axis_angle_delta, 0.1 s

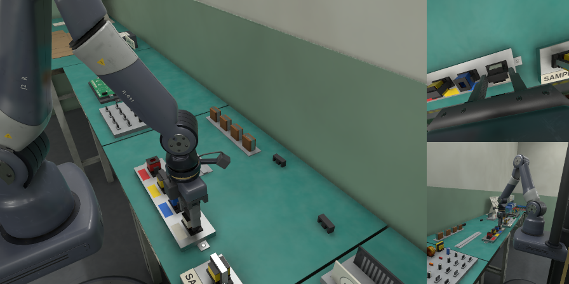R 352 -146 60, 0 0 -100, 0 -100 0, 48. Base. Camera 170 -627 618, 38 72 -58, 87 -49 -5

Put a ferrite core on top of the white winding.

position: 0.1 0.0 0.0; gripper: 5.2
base: 0.0 0.0 0.0
